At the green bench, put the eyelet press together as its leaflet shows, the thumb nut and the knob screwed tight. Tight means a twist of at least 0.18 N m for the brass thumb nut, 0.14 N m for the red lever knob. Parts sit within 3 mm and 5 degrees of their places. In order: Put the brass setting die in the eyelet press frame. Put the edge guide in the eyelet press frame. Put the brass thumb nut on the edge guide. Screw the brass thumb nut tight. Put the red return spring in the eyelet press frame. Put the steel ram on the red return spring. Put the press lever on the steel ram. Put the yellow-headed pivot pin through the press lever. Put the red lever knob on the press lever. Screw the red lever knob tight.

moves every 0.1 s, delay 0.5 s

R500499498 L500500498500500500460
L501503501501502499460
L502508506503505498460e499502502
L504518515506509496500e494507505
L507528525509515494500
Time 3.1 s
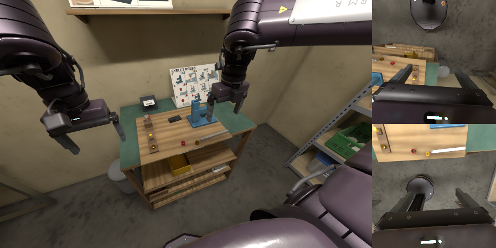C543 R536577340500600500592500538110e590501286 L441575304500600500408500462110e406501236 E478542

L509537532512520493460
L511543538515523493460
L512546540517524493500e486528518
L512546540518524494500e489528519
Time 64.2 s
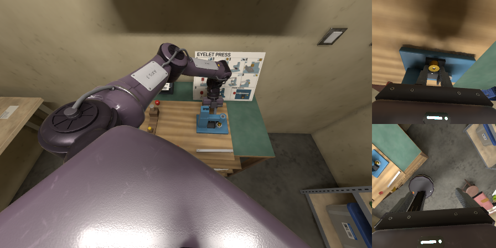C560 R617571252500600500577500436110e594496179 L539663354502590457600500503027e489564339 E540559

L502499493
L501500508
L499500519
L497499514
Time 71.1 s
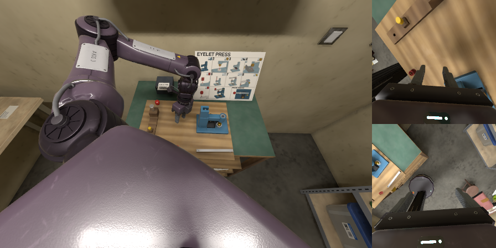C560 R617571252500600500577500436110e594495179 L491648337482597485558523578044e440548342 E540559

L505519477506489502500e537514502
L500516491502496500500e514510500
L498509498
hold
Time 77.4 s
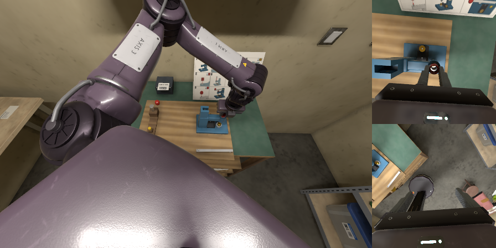C560 R617571252500600500577500436110e594495179 L550637341501596528600500495023e487534338 E540559

hold
hold
L499500500
hold
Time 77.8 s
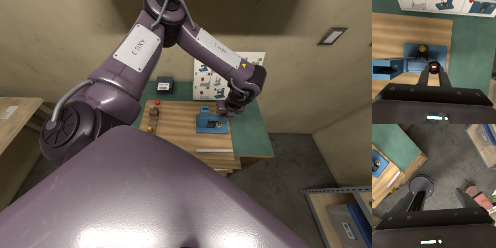C560 R617571252500600500577500436110e594495179 L550638341501596528600500495023e487534338 E540559

hold
hold
hold
L498498500500500500517
L499499500
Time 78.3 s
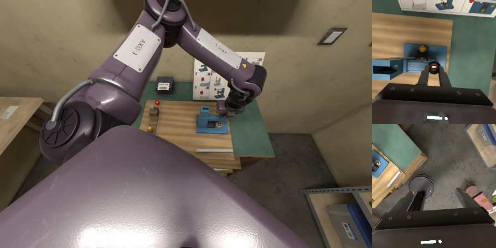C560 R617571252500600500577500436110e594495179 L550638341501596528600500495023e488534338 E540559

L499501500
hold
hold
L498500499
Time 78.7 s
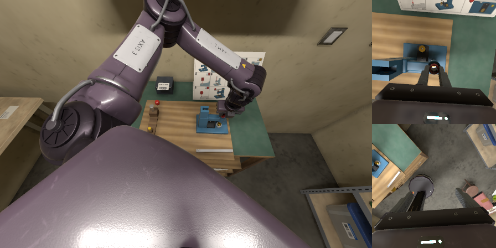C560 R617571252500600500577500436110e594495179 L550638341501596527600500495023e487534338 E540559

hold
L498500499500499500500
hold
L499499500
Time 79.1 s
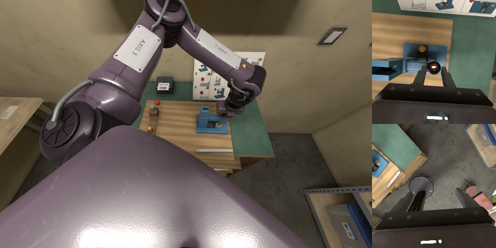C560 R617571252500600500577500436110e594495179 L550638341501596527600500495040e487535338 E540559

hold
hold
L499495499
L499489499500500500508
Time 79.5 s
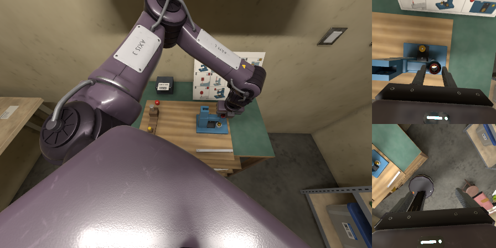C560 R617571252500600500577500436110e594495179 L550639341501596527600500495040e488535338 E540559

L495479500500502499500
L489469502499505499500
L477463505498511499500
L465461508498518498500
L456464511498522496500e427486502
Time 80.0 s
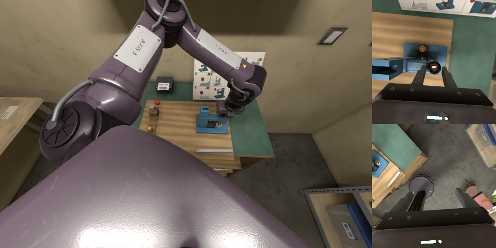C560 R617571252500600500577500436110e594495179 L550638341501596527600501495040e487534338 E540559

L451469512498524496500
L448479511499525496500
L447490512500525495500
L446503513501524495500
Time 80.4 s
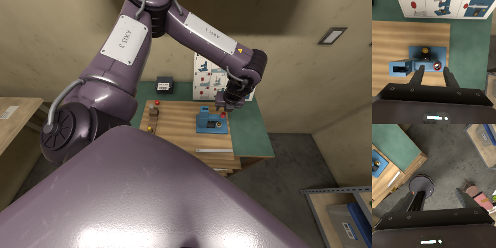C560 R616571252500600500577500436110e593495179 L547628342503596526599499489048e476528339 E540559

L447514512502524495500
L449520511503523495500
L449522510503522495500e451550456
L448522511504522494500e461539452
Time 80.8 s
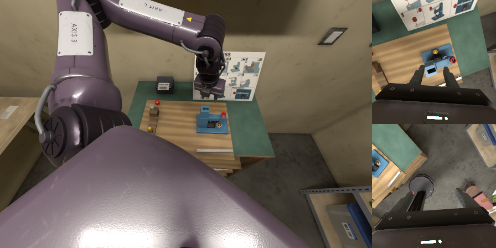C560 R617571252500600500577500436110e594495179 L528613347517596520590493457048e441526338 E540559

L447521512505522494500e470526454
L447521511506521494500
L449520511506521493500
L449520511507521493500
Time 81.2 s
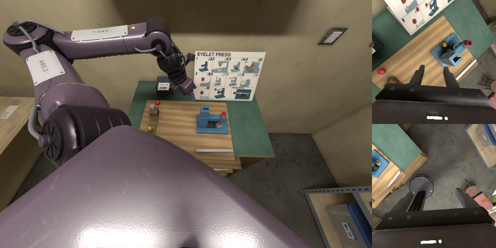C560 R617571252500600500577500436110e595495179 L505616352531594513567488427048e409548324 E540559

L449521511508521492500e495503487
L454522510507518493500e498499495
L463524508506515494500
L477522504504510496500e502489510
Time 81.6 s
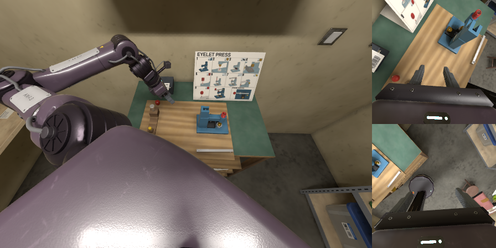C560 R617571252500600500577500436110e595495180 L480627358545589505534488407048e395562303 E540559

L490517501e502489509
L498510499e502493504
L501503498501500501500e501496502
Le500499502
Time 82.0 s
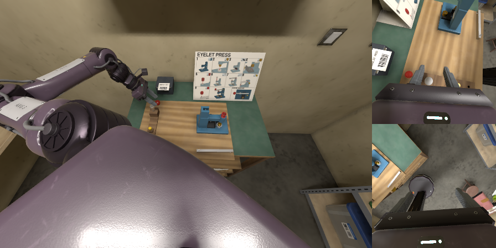C560 R617571252500600500577500436110e595495180 L458637363556583499504496400048e392563296 E540559

hold
hold
hold
hold
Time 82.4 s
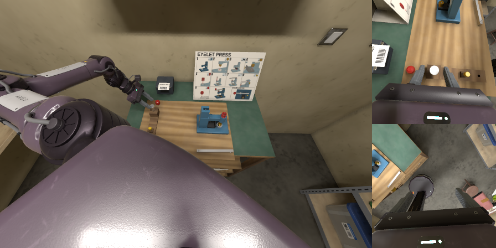C560 R617571252500600500577500436110e595495179 L451644365559581496495499400048e393559299 E540559

hold
L502499497
hold
hold
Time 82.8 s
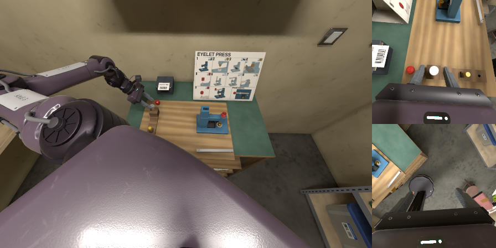C560 R617571252500600500577500436110e595495180 L451644365559581497495500400048e393559299 E540559

hold
L500501499
L500503499
L500507498e502495504
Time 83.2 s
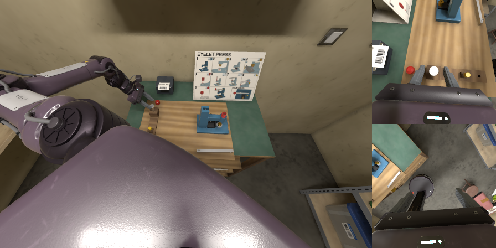C560 R617571252500600500577500436110e595495180 L452645364559581497495500400048e393559299 E540559

L500509498e502494506
L500508498e502494506
L500505498500500499473e502494505
L500503498
L500502499
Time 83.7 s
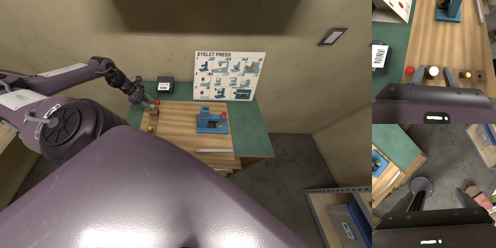C560 R617571252500600500577500436110e595495180 L452645365559581497495500400048e393559299 E540559

hold
hold
hold
hold
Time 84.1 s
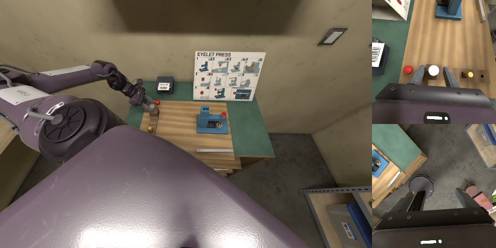C560 R617571252500600500577500436110e595495179 L452649364559581497495500400048e393556301 E540559

hold
L501499498500500500493
L501499498500500500504
hold
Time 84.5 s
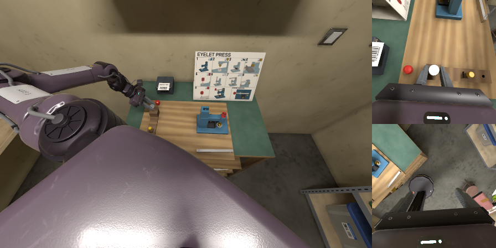C560 R617571252500600500577500436110e595495179 L452650364559581497495500400028e394556302 E540559

hold
L500492498
L500483498
L500470499
L502461498
L512460495500502500500
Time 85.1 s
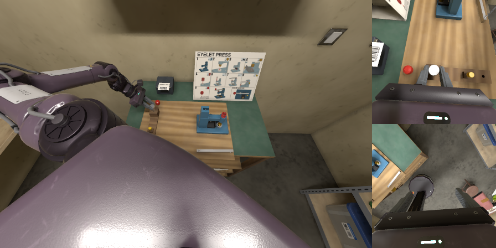C560 R617571252500600500577500436110e595495180 L452650364559581497495500400027e394556302 E540559

L525463493500504501500
L540468490500506501500
L551472488500508500500e508503517
L555474486500508500500e510503522
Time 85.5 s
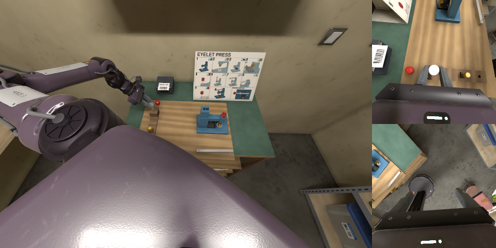C560 R617571252500600500577500436110e595495179 L452643364559581497495500400027e392556299 E540559

L555474486500508500500e513498527
L554474484500508500500e516496529
L555473485500508500500
L555474485500509500500
